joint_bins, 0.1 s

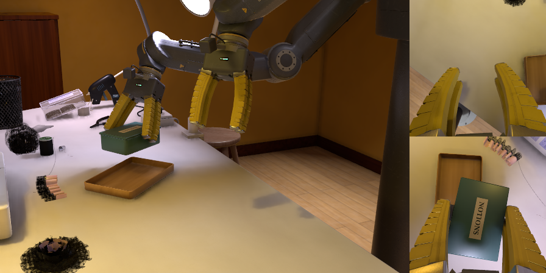R joints 44 -15 7 58 38 -96 158, 781 -2 86, 33 44 -83, 80 -60 0, 94. L joints 93 36 -116 106 -145 100 103, 604 272 182, 23 36 -90, 84 -54 0, 64. Camera 757 1144 425, -14 -95 -29, -99 14 1

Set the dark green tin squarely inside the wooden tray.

134 125 124 113 126 136 120 195 128 128 128 128 128 128 128 147
